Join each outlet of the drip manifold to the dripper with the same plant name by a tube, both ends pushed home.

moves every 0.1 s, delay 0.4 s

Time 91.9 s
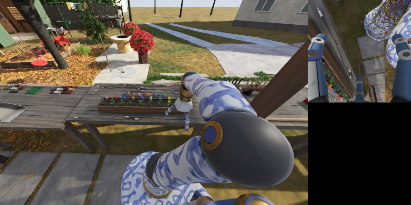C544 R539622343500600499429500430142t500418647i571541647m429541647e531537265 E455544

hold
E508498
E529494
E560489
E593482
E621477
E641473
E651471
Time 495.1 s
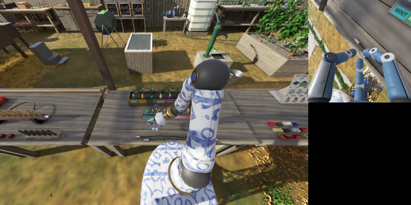C551 R493672332434575497575566506018t500483647i514509646m486509647e541546310 E500551

hold
hold
hold
hold
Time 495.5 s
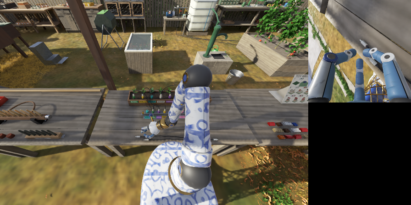C551 R483684325430571499571570500018t500483647i514509646m486509647e539558323 E500551

hold
hold
R499499501
R499499501500500501500
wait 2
R493507499
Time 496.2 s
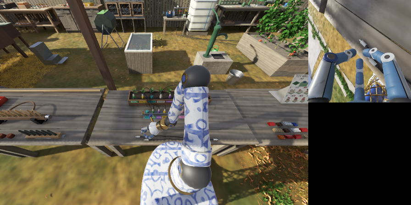C551 R483685325430571499571570500018t500483647i514509646m486509647e539559324 E500551

R486515498
R479521499
R476524498
R477525498
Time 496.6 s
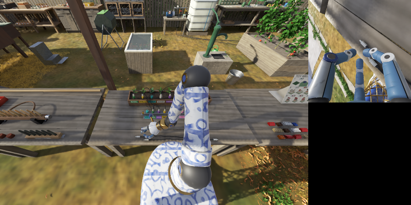C551 R482685325429570499570571500018t500483647i514509646m486509647e539560324 E500551

R482524498
R490520499
R496516500
R499511500
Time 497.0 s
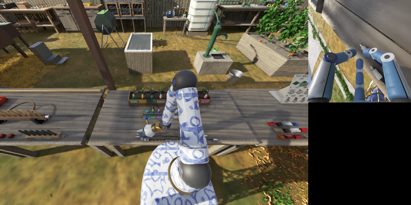C551 R473694324429570499570571500018t500483647i514509646m486509647e532568331 E500551

R500507500
hold
Ri501504502m500505502
Ri501505503
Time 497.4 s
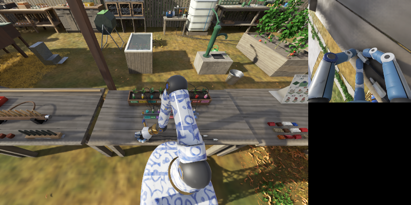C551 R469702324429570499570571500017t500483647i514509646m486508647e526578335 E500551

Ri501506503m499507503
Rt500490500i488497498m512498498
Rt500472501i477491484m523491484
Rt500471501
R499502500t500474499i479494485m521495485
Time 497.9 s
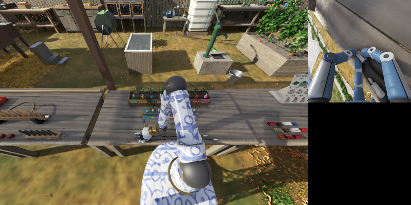C551 R469703324429570499570571501015t500483647i514504645m486504645e525579336 E500551

Ri480499488m520500488
hold
hold
hold
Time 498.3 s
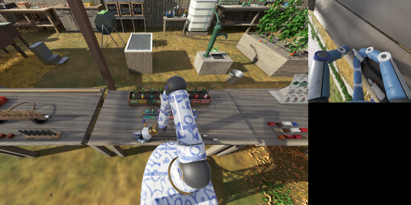C551 R469704324429571499571571500026t500461648i512499643m488498643e526580336 E500551

hold
hold
R500484500
R500466502501499499500
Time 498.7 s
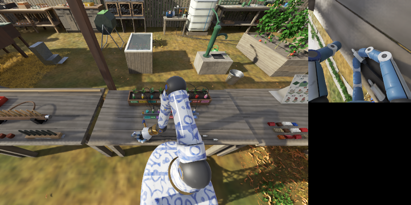C551 R469704324429570499570571500035t500448647i512499643m488498643e525580336 E500551

R502452508505495496500
R503446516509491492500
R505445521512489489500
R506448524514488488500
R506453526515488487500
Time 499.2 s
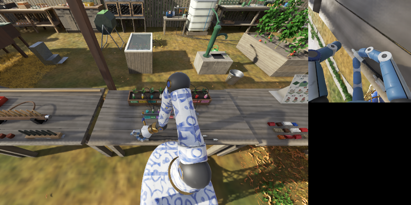C551 R469694324430572499572570503035t500448647i512499643m488498643e527572332 E500551

R505459526516488485500
R505471526516489482500
R505483526516489480500
R505493527517489479500
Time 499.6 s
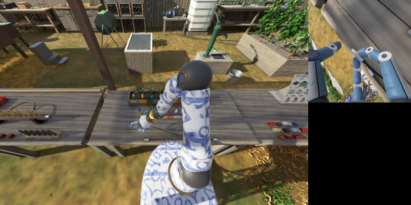C551 R472672334443582503579555527035t500448646i512499643m488498643e531548311 E500551

R505498527517489477500
R505501526517489475500
R505503526518489474500
R506506527518489473500
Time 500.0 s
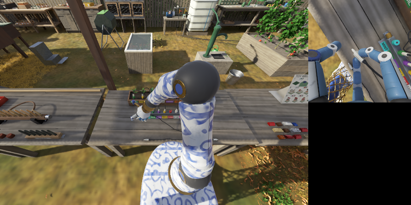C551 R475661346465592516583523551035t500448646i511499643m488498643e524539294 E500551

R506510527518489472500
R506516528519489470500
R507521529519488470500
R507529530517488471500
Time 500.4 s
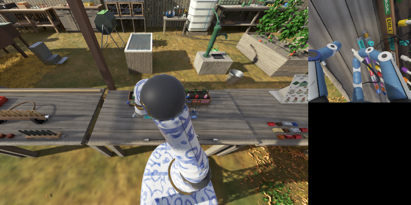C551 R478662356490594533576486564035t500448646i511499643m488498643e506541286 E500551

R509537529514490474500
R508537521509494483500
R506530511
R505517505
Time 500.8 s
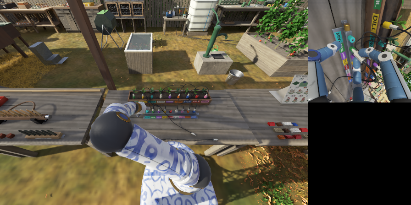C551 R482669371521578559545439565035t500448646i511499643m488498643e476560275 E500551

hold
hold
hold
hold
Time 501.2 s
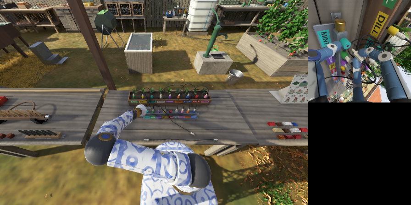C551 R485682379530566569527425560035t500448646i511499643m488498643e459588273 E500551

hold
hold
hold
hold
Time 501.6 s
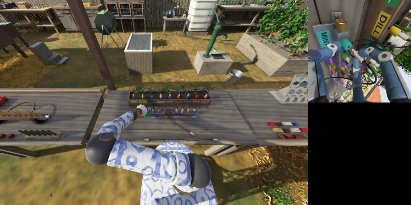C551 R485682379530566569527425560035t500448646i511499643m488498643e459590273 E500551

hold
R500500500
hold
hold
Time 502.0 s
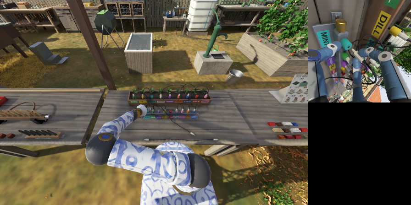C551 R485682379530566569527425560035t500448646i511499643m488498643e459590273 E500551

hold
hold
R500502499501499499500
R501504499502499498500
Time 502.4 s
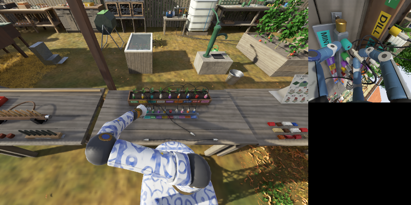C551 R485683379530566569527425560035t500448646i511499643m488498643e459590273 E500551

R501505498502499498500
R501504499501499498500
R501504500
R501504500
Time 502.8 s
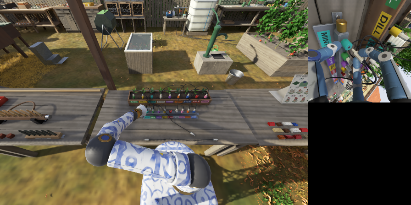C551 R485683379530565570526424560035t500448646i511499643m488498643e459591272 E500551

R502505501
R503505501
R501504501
R500504499
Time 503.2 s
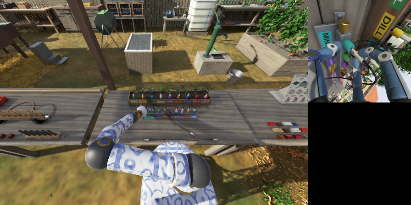C551 R486685379531563571523423559035t500448646i511499643m488498643e457595271 E500551

R499505499
R499506499
R499506499
R499506499
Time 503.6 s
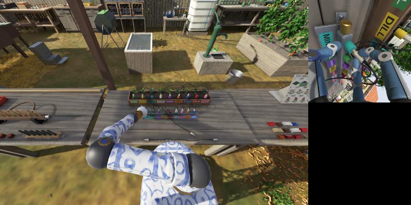C551 R486687379531563571523423559035t500448646i511500643m488499643e457596271 E500551

R500505500
R500502501
hold
hold
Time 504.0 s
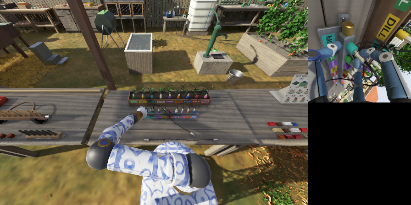C551 R486688379531563571523422559035t500448646i511503643m488502643e456598271 E500551

hold
R500501501499500501500t500506500i504506503m496507503
R500501501497501502500t500511500
R501500501490504506500t500512500m497507503
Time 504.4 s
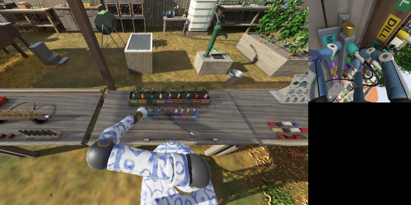C551 R486688378531563571523422559035t500448646i511502643m488502643e456598271 E500551

R501497501483507511500t500512500i502503502m498504502
R502492501476510515500t500512500
R502487502472512518500t500503500i507505500m492505500
R502483505470513520500t500507500i510506500m490506500
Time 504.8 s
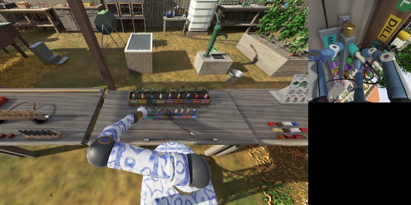C551 R486689378531566568526425561036t500455647i514507645m485507645e457596273 E500551

R503482507469512521500
R503485508473510519500m495503500
R503490507480508515500
R502495503488505508500
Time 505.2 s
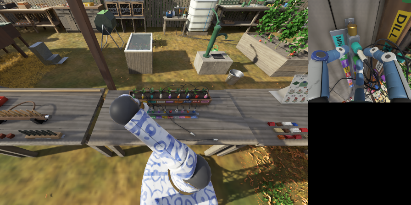C551 R486687377521591536550458576035t500465647i518510647m481511646e477571298 E500551

hold
R500500500499500501500
hold
Rt500503500i497499500m502499500
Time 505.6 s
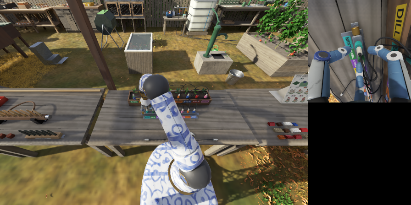C551 R486682379503600504565495576043t500470647i525514647m474515646e503565318 E500551

R499501500t500505500i495497500m504498500
R497502500t500505500
R498502500t500505500i495497500m504498500
Rt500505500i495497500m504498500
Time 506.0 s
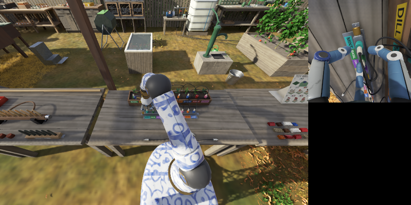C551 R486682379500600500567500575043t500470647i525515647m474515646e505566320 E500551

Rt500505500i495497500m504498500
R500500500t500505500i495497500m504498500
Rt500505500i495497500m504498500
Rt500505500i495497500m504497500
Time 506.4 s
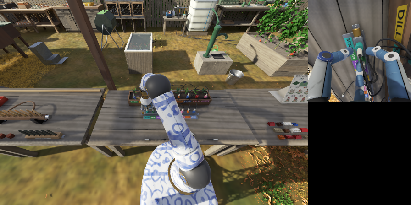C551 R486682379500600500567500575032t500476647i520512647m478513646e505566320 E500551

R500501499t500505500i495497500m504497500
Rt500505500i495497500m504497500
R500500500t500505500i495497499m504498500
Rt500505500i495497499m504498500
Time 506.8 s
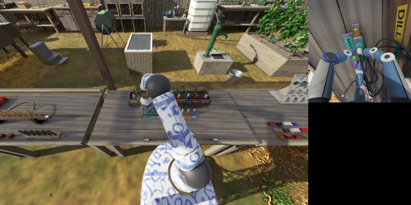C551 R486682379500600500567500575020t500483647i515508647m483510646e505566321 E500551

Rt500505500i495497499m504498500
Rt500505500i499500500m500500499
Rt500504498i494497497m506497497
R500501499t500505497i492496495m508495496
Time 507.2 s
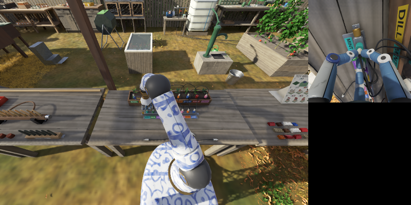C551 R486683379500600500567500575009t500489647i510505647m487508647e505566321 E500551

R500502499t500505497i491494495m509495496
R500503499i492496496
R500504499t500505498
R499506499
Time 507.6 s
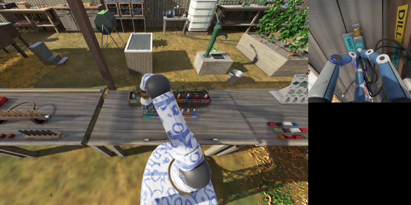C551 R486682379500600500567500575006t500492647i508505647m488507646e505566321 E500551

R499508499
R500509500
R501510500
R501512500
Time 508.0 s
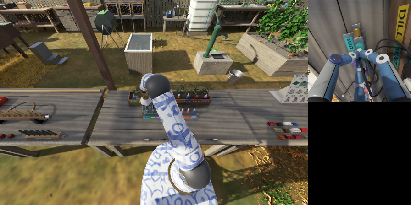C551 R486683379500600500567500575003t500493646i507503646m489506646e504566321 E500551

R500513499
R500514499
hold
hold
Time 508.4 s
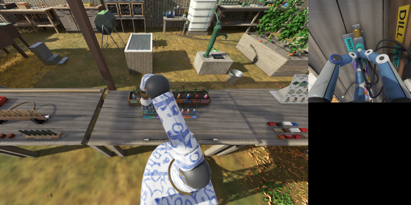C551 R485683379500600500567500575003t500493646i507503646m489506646e504567321 E500551

R501508499t500503498i494497497m507497498
R501506499t500498499i499500499m503499499
R501503499t500493500i505504500m498501500
R501500499t500491501i507505501m497502501
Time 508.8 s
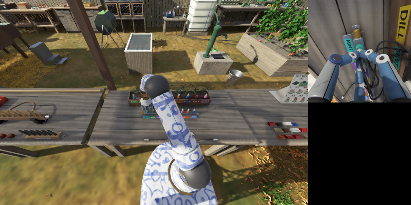C551 R485684380500600501567500575003t500493646i507503646m489506646e504567322 E500551

R500492499t500491501i507506501m496503501
R500482500t500496500m496502501
R500472500t500499500i502502500m498501500
R503467498499498500500
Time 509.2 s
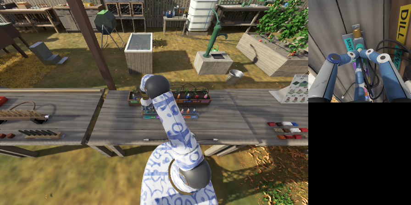C551 R485684379500600500567500575007t500489646i510504645m489506645e504567321 E500551

R515468493495491499500i499499500m501500500
R529473488490483499500
R537480485487477498500
R540486483486475498500
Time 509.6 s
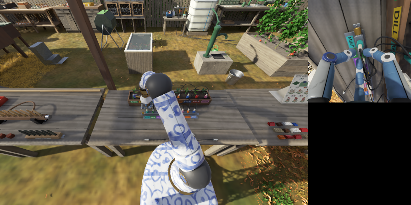C551 R486675379500600500566500575019t500483646i515509646m485508646e505563318 E500551

R540490482486475498500
R541492482485476498500
R542495481485475497500
R542498481486475497500
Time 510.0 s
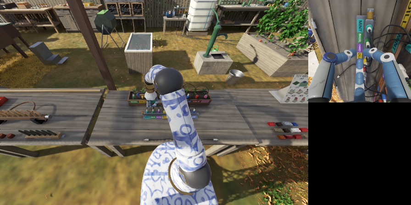C551 R498665373503599486544511589017t500483647i514508647m486508646e513557316 E500551

R542500480486475498500
R543501480486475498500
R544501480486475497500
R544502479486475497500
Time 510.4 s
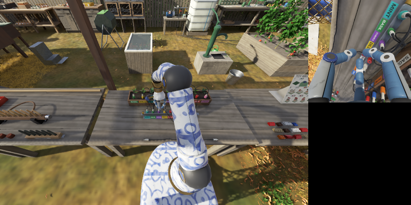C551 R516661364514594470510529595017t500483647i514508646m486508646e520556318 E500551

R544507479485475497500
R545514478485475497500
R546522478486475498500e501508508
R547528477487476498500e501511510
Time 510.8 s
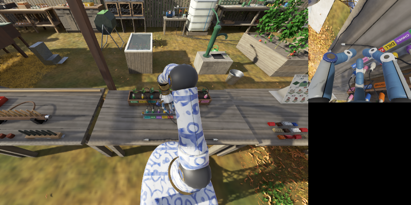C551 R534661356529587460478547585017t500483647i514508646m486508646e525555319 E500551

R544534478488478498500
R539537480490481498500
R526533486494488499500
R514527491
